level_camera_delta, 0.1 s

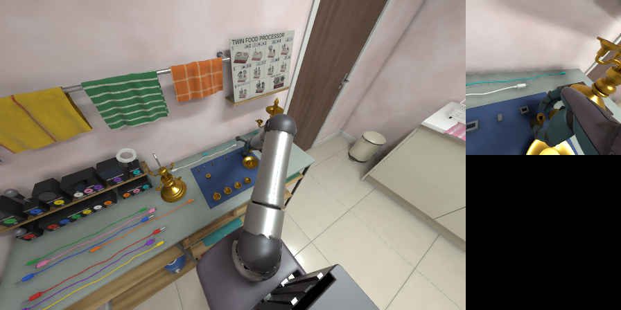R 83 782 752, -27 96 6, 23 0 97, 35, tips 15 22 124, 23 72 125, 6 72 124, -10 40 65, -21 39 59. Base. Camera 1655, 0 74 68, 100 0 0

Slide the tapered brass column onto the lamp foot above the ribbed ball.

R500516499500500500503t500498501i500501500m500502501r500500501l501500500 B500500500
